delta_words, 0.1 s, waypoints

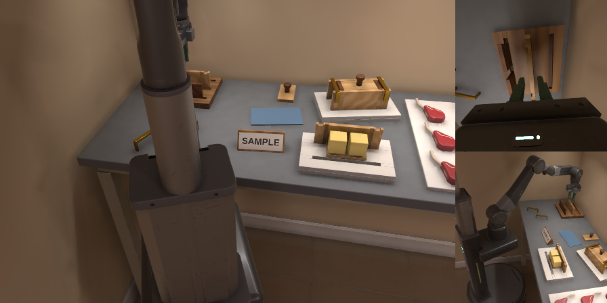R -179 572 1235, 0 100 0, 22 0 97, 26. Base. Camera 704, -3 63 78, 100 4 0

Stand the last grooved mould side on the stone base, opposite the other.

R right 1 down 28 away 1 tipleft 1 B500500500
